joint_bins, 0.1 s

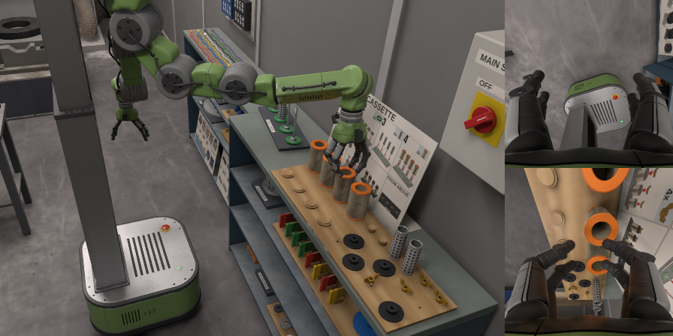R joints 30 37 39 26 131 124 105, 580 -516 906, 0 -12 -99, 100 0 0, 39, tips 18 -28 146, 18 28 147, -18 28 146, -18 -28 147. L joints 92 -22 13 86 28 -92 94, 73 435 573, 0 -1 -100, 93 -36 1, 126, tips 18 74 147, 18 -74 147, -18 -74 147, -18 74 147. Torso joints 673. Base. Camera -72 -1391 1622, 31 76 -57, 93 -36 3

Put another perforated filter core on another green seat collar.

128 127 130 129 127 129 128 80 128 128 128 128 128 128 128 128 128 128 128 128 128 129 128 127 128 128 128 255 128 128 128 128 128 128 128 128 128 128 128 128 128 129 110 128
